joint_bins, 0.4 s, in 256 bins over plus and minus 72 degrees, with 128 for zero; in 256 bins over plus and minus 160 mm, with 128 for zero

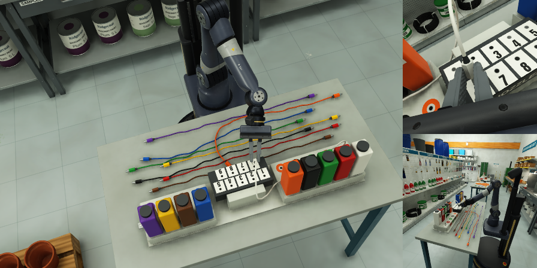R joints -17 13 112 -85 31 104, 535 25 138, 80 -29 -53, -33 -94 3, 13. Torso joints 378. Base. Camera 1222 -237 1443, -55 7 -83, 27 96 -10

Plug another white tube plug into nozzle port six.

121 136 127 117 148 153 0 128 128 128 128
